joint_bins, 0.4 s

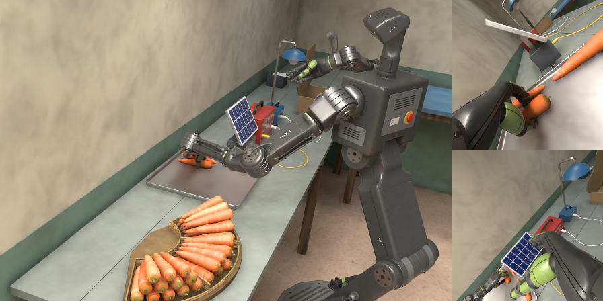R joints 82 33 -62 138 -133 92 -30, 416 10 388, 30 82 -49, 86 -45 -24, 96, tips 15 -12 123, 21 106 124, 4 106 125, -13 107 122, -28 104 102. L joints 26 43 -17 63 99 -58 -81, 552 348 27, 29 -20 -94, -54 78 -33, 28, tips 15 -24 124, 24 -69 125, 7 -66 125, -10 -40 66, -21 -39 60. Torso joints 462. Base. Camera -882 1528 915, 67 -62 -41, -64 -76 9

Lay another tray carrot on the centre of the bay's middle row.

128 128 128 128 128 128 128 255 128 128 128 128 128 128 128 128 128 128 128 128 128 128 128 127 131 129 135 128 128 134 29 129 118 126 127 132 127 128 133 127 128 127 124 129 127 124 128 128 128 128
